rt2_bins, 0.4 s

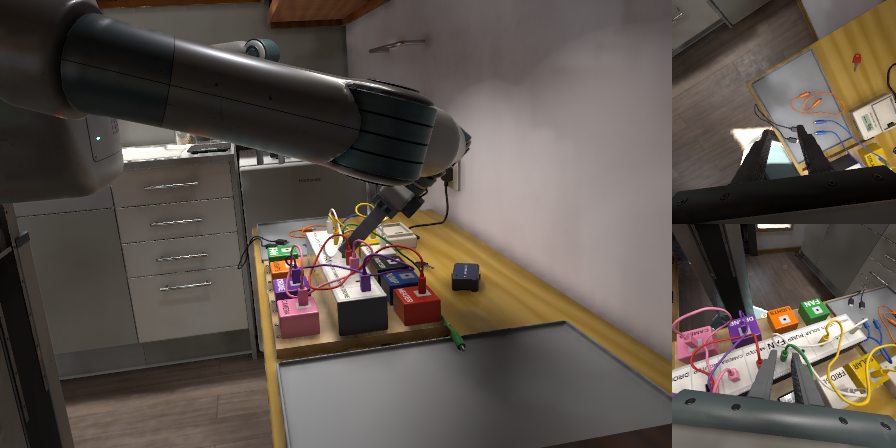R 508 54 100, -58 34 -73, 50 86 0, 25. L 397 491 213, -1 0 -100, 94 -35 -1, 46. Base. Camera 334 -862 400, 16 95 -26, 98 -18 -6

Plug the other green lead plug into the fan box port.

0 152 113 169 125 128 128 205 128 128 128 128 128 128 164 128 128 128
